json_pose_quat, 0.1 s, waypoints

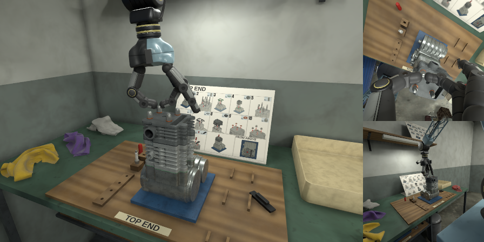R 649 -93 284, 4 -7 -100, 48 -87 9, 4, tips 0 -15 158, 30 94 176, 0 12 161, -30 99 175. Base. Camera 204 -407 442, 82 45 -35, 48 -88 -1
{"arm": {"position": [0.649, -0.093, 0.284], "rotation": [0.041, 0.967, 0.251, 0.012], "gripper": 0.004, "thumb": [0.000, -0.015, 0.158], "index": [0.030, 0.094, 0.176], "middle": [0.000, 0.012, 0.161], "ring": [-0.030, 0.099, 0.175]}, "base": [0.000, 0.000, 0.000]}

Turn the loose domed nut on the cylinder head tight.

{"arm": {"position": [0.649, -0.091, 0.283], "rotation": [0.041, 0.997, 0.062, 0.006], "gripper": 0.000, "thumb": [0.000, -0.010, 0.155], "middle": [0.000, 0.001, 0.155]}, "base": [0.000, 0.000, -0.001]}
